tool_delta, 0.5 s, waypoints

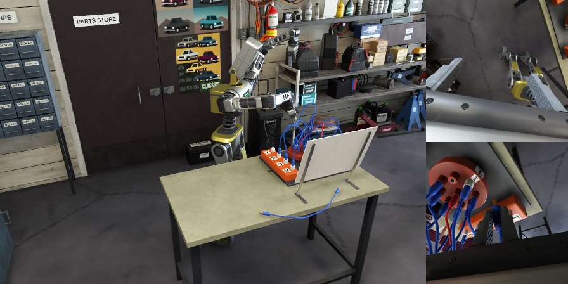R 515 956 2098, 31 94 -16, 10 13 99, 15. L 542 629 2452, 0 100 0, -42 0 -91, 110. Base. Camera 1151, -2 45 89, 100 4 0

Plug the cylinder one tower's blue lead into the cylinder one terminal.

R402513565506458540485 L500500500 B500500500
